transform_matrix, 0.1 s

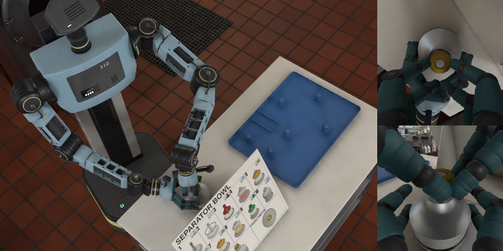R 544 104 55, 61 77 -17, 78 -62 0, 84, tips 19 -50 131, 19 50 131, -19 52 131, -19 -53 131. L 536 87 105, 0 0 -100, 89 -45 0, 26, tips 19 21 130, 19 -21 131, -19 -7 127, -19 6 127. Base. Camera 1246 -214 1627, -51 24 -83, 54 84 -9
right matrix: 0.105 0.782 0.614 0.544 0.135 -0.623 0.770 0.104 0.985 0.003 -0.171 0.055; gripper: 0.084; thumb: 0.019 -0.050 0.131; index: 0.019 0.050 0.131; middle: -0.019 0.052 0.131; ring: -0.019 -0.053 0.131
left matrix: 0.452 0.892 0.001 0.536 0.892 -0.452 0.004 0.087 0.004 -0.001 -1.000 0.105; gripper: 0.026; thumb: 0.019 0.021 0.130; index: 0.019 -0.021 0.131; middle: -0.019 -0.007 0.127; ring: -0.019 0.006 0.127
base: 0.000 0.000 0.000

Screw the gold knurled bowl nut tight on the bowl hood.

right matrix: 0.105 0.782 0.614 0.544 0.136 -0.623 0.770 0.104 0.985 0.002 -0.172 0.055; index: 0.019 0.051 0.131; middle: -0.019 0.007 0.126; ring: -0.019 -0.007 0.126
left matrix: 0.459 0.888 0.000 0.536 0.888 -0.459 0.003 0.087 0.003 -0.001 -1.000 0.104; gripper: 0.025; thumb: 0.019 0.022 0.130; index: 0.019 -0.022 0.131; middle: -0.019 -0.008 0.127; ring: -0.019 0.007 0.127
